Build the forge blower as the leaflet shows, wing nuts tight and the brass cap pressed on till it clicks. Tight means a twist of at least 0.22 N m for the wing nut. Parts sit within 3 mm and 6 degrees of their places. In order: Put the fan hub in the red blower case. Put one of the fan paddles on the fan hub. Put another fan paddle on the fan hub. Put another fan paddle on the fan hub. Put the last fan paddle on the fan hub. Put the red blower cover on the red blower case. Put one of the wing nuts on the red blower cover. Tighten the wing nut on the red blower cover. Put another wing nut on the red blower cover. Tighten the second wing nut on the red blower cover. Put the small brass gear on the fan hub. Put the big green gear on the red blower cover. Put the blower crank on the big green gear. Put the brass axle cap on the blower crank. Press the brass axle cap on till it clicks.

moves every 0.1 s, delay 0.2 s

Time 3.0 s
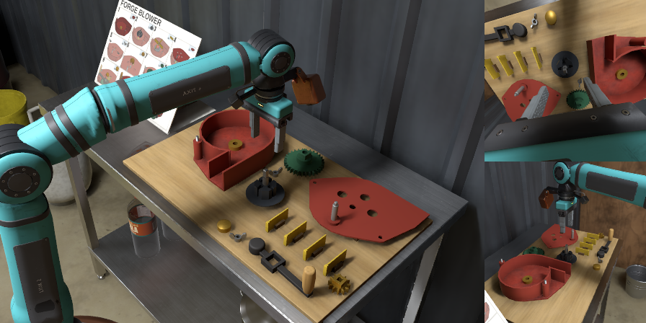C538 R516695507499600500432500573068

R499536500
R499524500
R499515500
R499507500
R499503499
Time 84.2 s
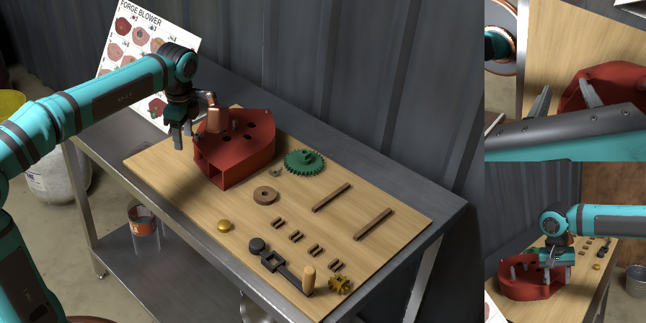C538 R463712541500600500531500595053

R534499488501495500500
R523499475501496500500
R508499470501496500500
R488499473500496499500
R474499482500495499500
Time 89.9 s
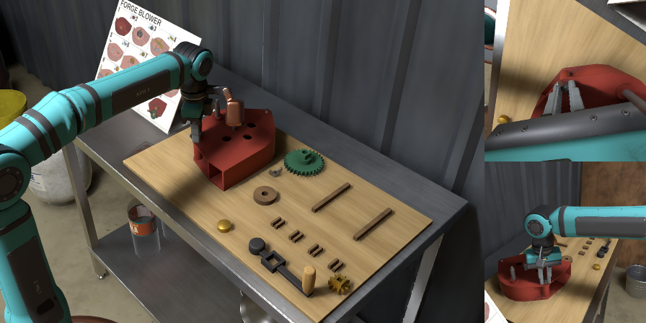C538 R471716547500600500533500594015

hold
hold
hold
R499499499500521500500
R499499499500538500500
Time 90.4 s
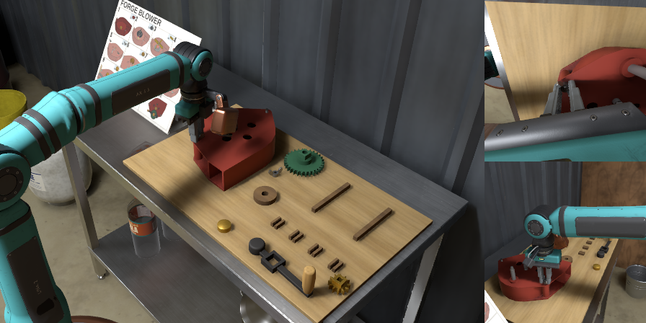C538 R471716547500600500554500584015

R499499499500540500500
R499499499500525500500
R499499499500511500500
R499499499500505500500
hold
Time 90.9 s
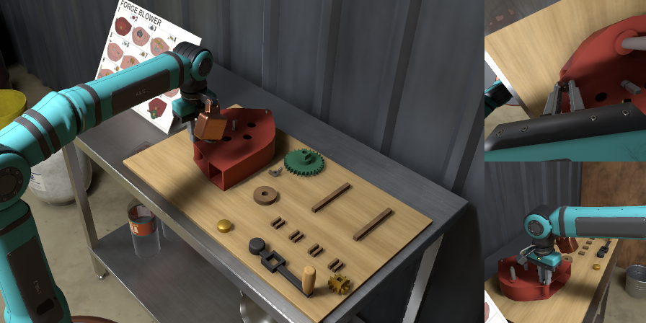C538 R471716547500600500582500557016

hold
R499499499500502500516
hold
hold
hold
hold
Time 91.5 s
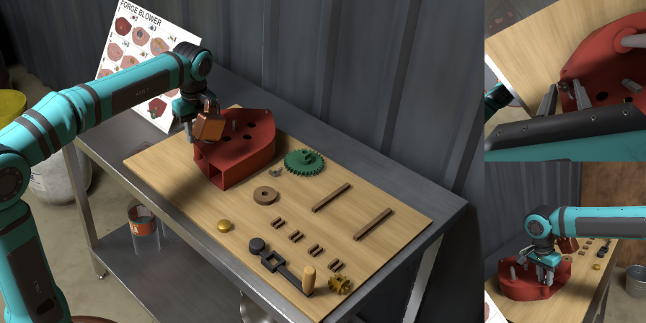C538 R471716547500600500583500556032

hold
R500489499
R502480498500499500500
R513475494500490500500
R527480489500479500500
R542490485500469500500
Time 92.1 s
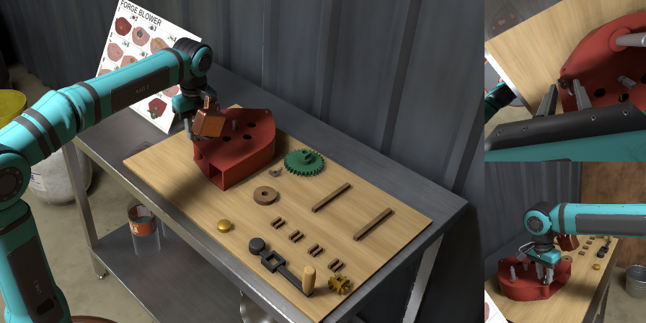C538 R472711546500600500582500558032

R549498483500463500500
R552503481500461500500
R552505481500460500500
R553506481500460500500
R553507481500460499500
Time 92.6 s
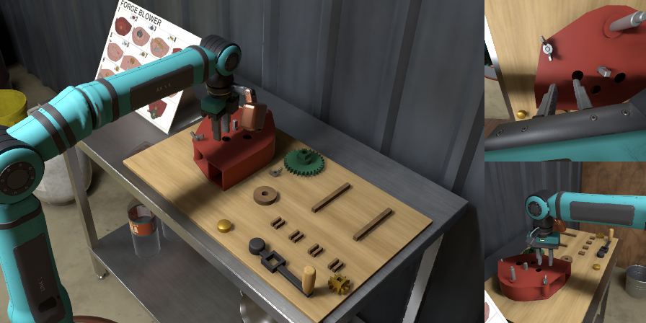C538 R492709539499600500541500591032

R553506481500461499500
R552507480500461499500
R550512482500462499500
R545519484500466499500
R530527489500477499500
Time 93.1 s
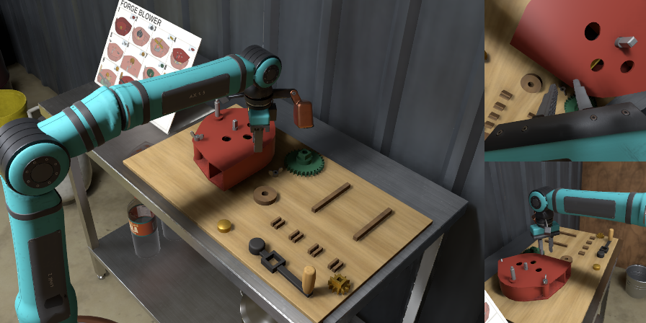C538 R516713531500600500482500598032

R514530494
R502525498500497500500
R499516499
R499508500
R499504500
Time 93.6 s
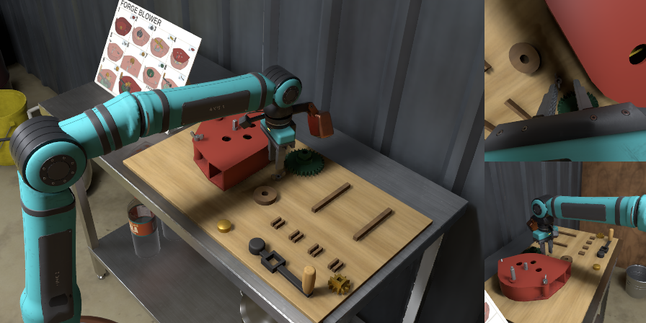C538 R523724529500600500462500592032

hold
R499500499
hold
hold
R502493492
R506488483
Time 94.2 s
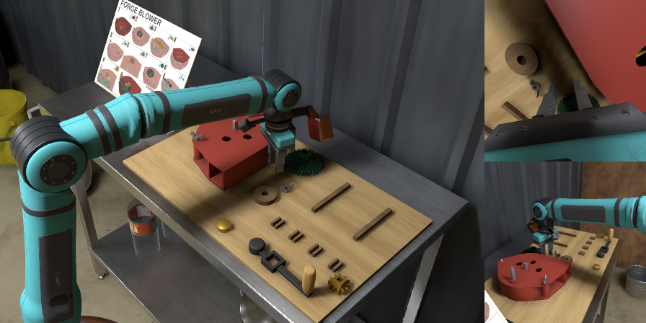C538 R523726529500600500462500593032

R510488471
R513493464
R513499465
R511502471
R506505483
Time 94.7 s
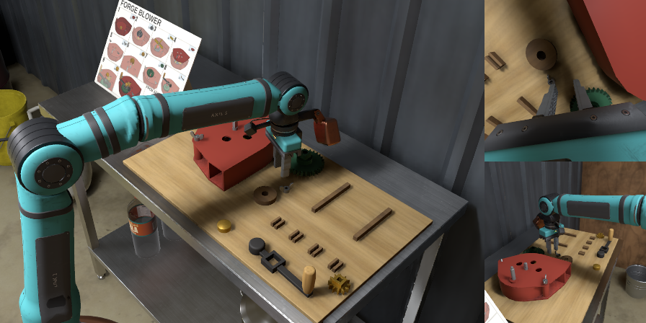C538 R528723517500600500462500593032

R502506492
R500506498
hold
R499501500
hold
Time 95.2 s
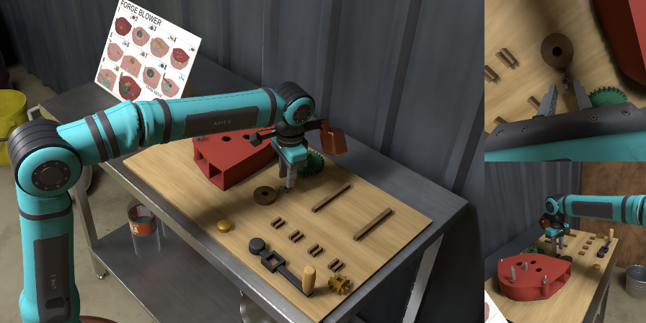C538 R530726513500600500462500593032

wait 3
R499499500
hold
hold
R499508500
R499516500
R499521500
R499518500
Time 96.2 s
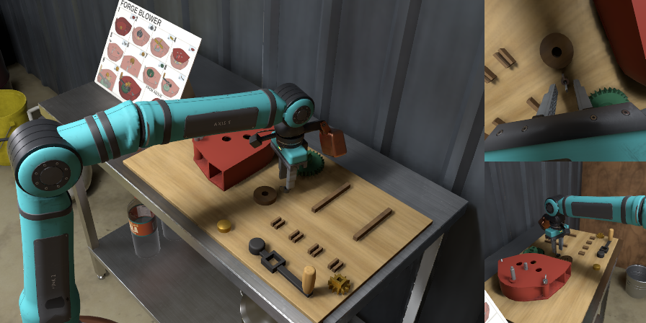C538 R530728513500600500462500593032

R499510499
hold
hold
hold
R499499500500500500469
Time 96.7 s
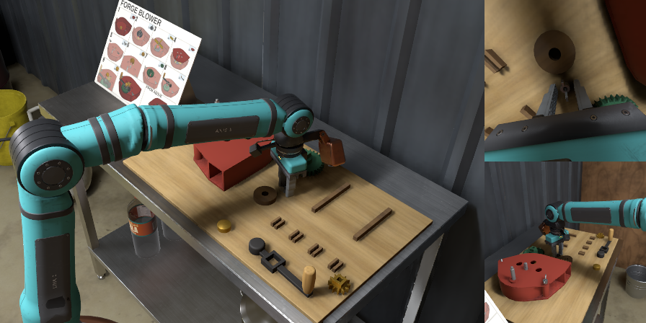C538 R530733513500600500462500593032

hold
hold
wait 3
R499490500
R499480502
R497469511
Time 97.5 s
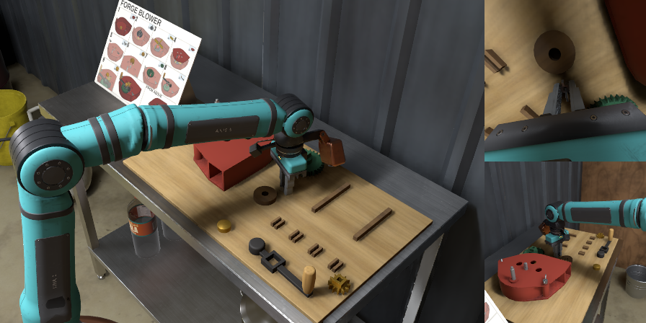C538 R530733513500600500462500593016

R495464524
R493465540
R491468551
R490472558500499500500
R489475560
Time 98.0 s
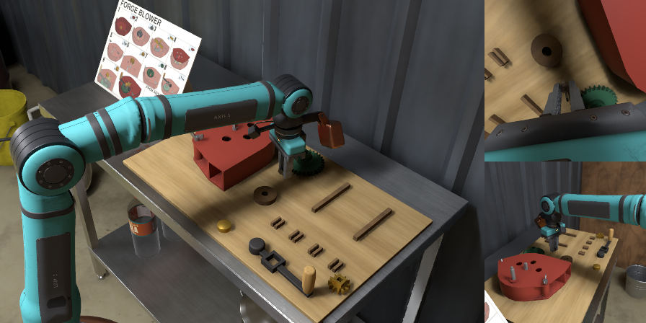C538 R528720523500600500462500593016

R489481561501499500500
R489486562
R489490563
R489490564501499500500
R489491563
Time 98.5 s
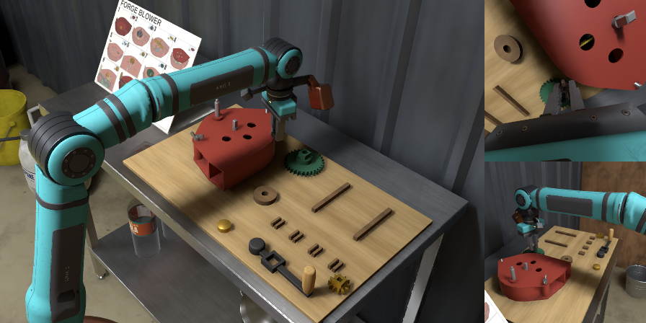C538 R524712549500600500461500592016

R489492560
R490494551
R492497539
R495501523
R498504509
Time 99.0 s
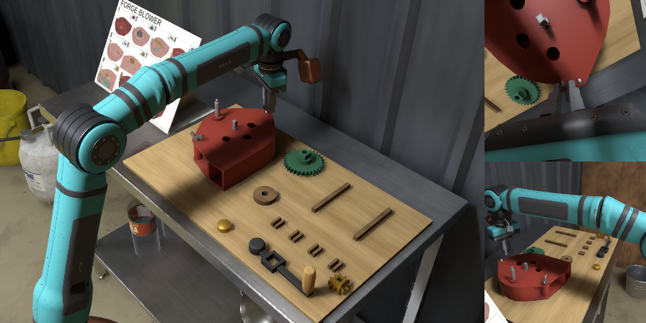C538 R519709576500600500460500592016

R500505501
R500504499
hold
hold
hold
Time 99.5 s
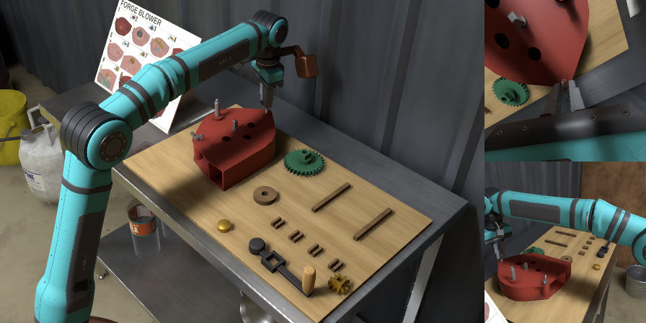C538 R519711580500600500460500592016

hold
hold
R500498498
R501498497
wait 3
R499499499
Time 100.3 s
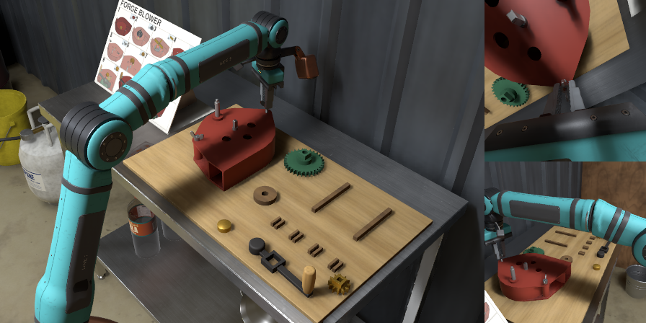C538 R519711580500600500460500592016

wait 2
R500501498
R500503498
R500504498
R499503499
R499503499
R499503499
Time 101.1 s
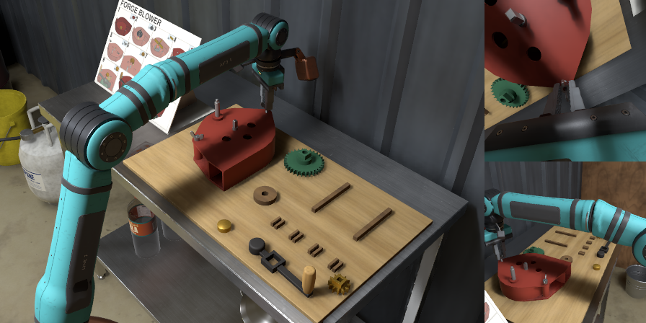C538 R519712580500600500460500592016

hold
R500500499500499500500
hold
hold
hold
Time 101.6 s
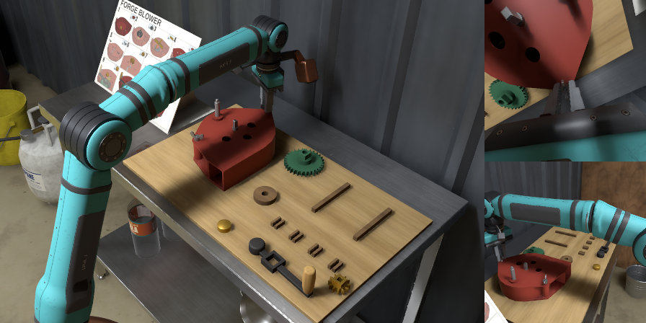C538 R519714580500600500460500592016

R500501498
R500503498
R499503499
R499502499500504500500
R499501499500524500500
R499501499500546500500
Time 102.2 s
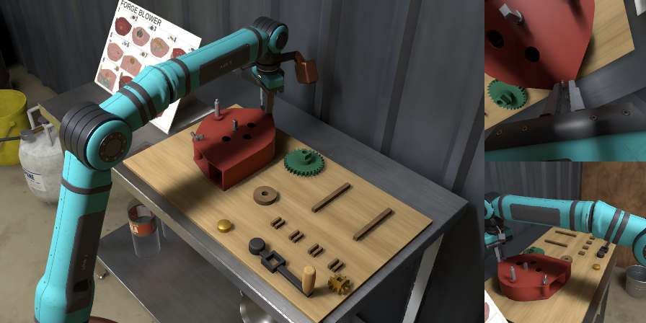C538 R519714580500600500460500591016

R499501499500562500500
R499501499500564500538
R499501498500546500500
hold
hold
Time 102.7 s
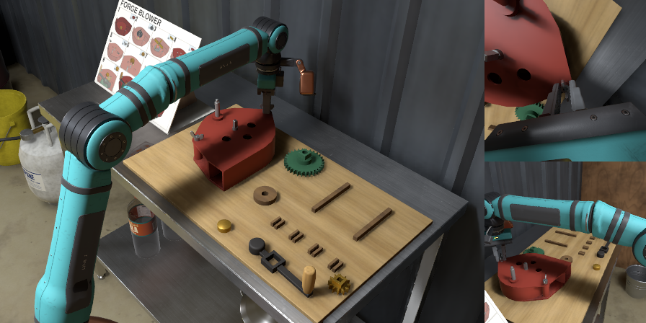C538 R519715580500600500530500595039

R500498499
hold
hold
hold
R497492494
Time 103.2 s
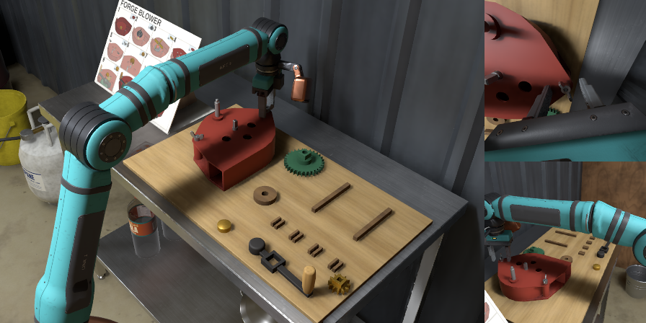C538 R519715580500600500541500591054

R497487489
R502486486
R509492485
R512497480500499500500
R508499473500497500500
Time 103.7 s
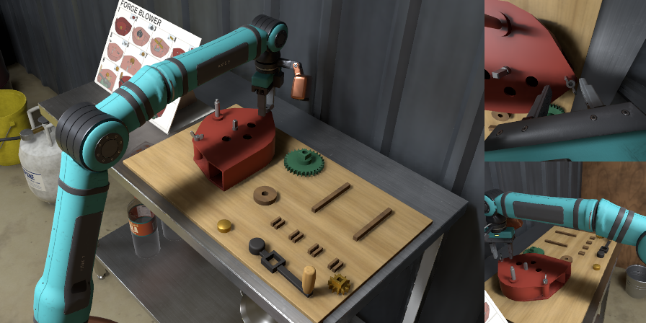C538 R520712576500600500541500591054

R493498471500496500500
R479498478500495500500
R469499492500495500500
R468499507500495500500
R477499521500495500500
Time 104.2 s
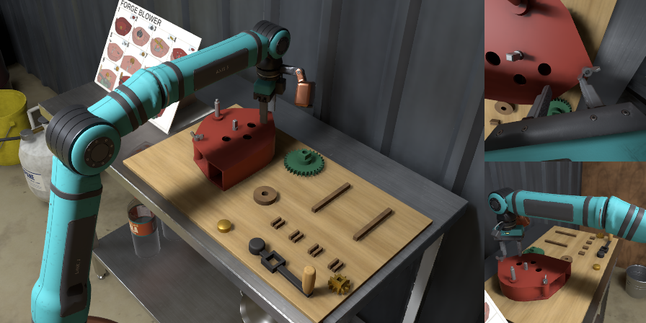C538 R516712567500600500535500593054

R490499528500495500500
R510500525500495500500
R524500517500495500500
R534499501500495500500
R534499488500496500500
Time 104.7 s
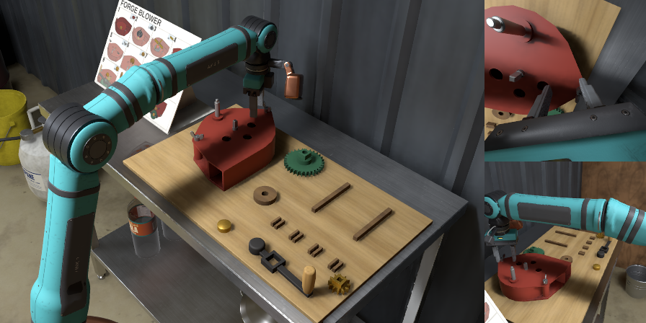C538 R514712576500600500528500596054

R523499475501496500500
R508498469501496500500
R488498473500495500500
R474497482500495499500
R467499498500495499500
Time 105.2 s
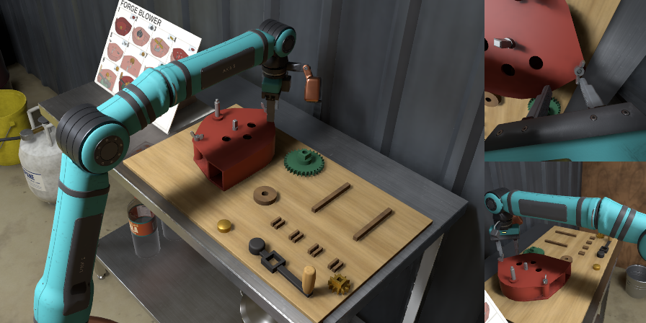C538 R522712568500600500522500598054

R469499511500496500500
R482499523500495500500
R499500528500495501500
R517499523500495500500
R529499513500495501500
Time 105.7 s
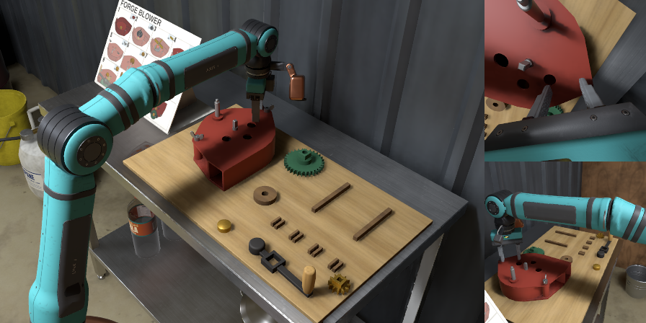C538 R512712573501600500515500599053

R534499497500495500500
R531499484500495500500
R517499473501496500500
R500498470501496500500
R481498476500496499500
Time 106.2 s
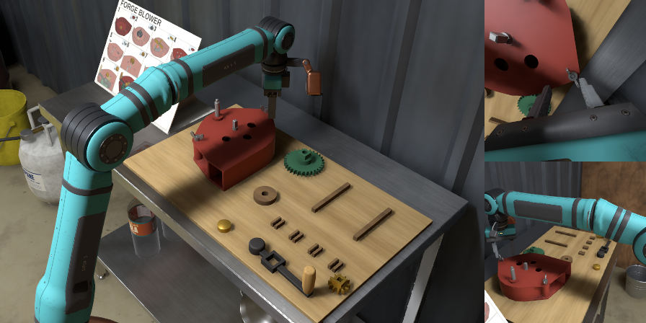C538 R524712573500600500507500600055

R470498486500495499500
R467499502499495499500
R473499515500495500500
R489499525500495500500
R506500528500495501500
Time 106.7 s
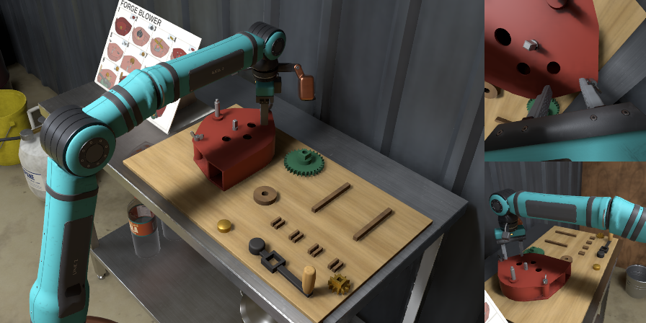C538 R514712569501600500500500600054

R523500521500495501500
R533500510500495501500
R533499493501495500500
R527498480501496500500
R509498471501496499500
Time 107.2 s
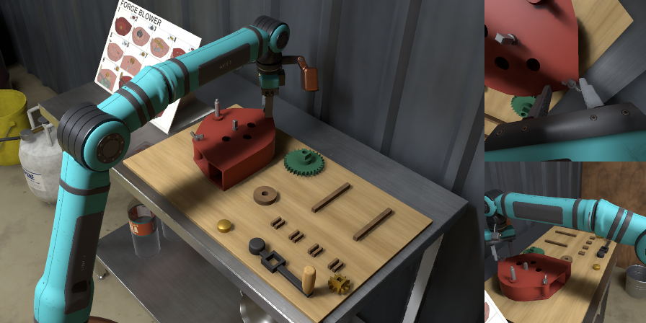C538 R523713576500600500492500600054

R492498471500496499500
R476498479500495499500
R467498491500495500500
R469499507500495500500
R478499520500495500500
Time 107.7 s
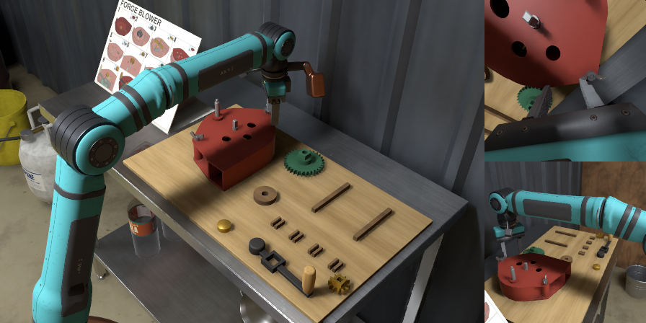C538 R520713567500600500486500599054

R497500527500495500500
R513500528500495501500
R528500518500495501500
R533500510500496500500
R522500506
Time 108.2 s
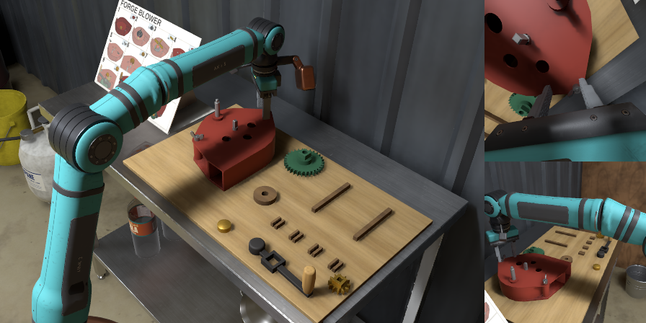C538 R518713576500600500478500598054

R503499506501499500500
R486501507
R481504505
R486507502
R493505500
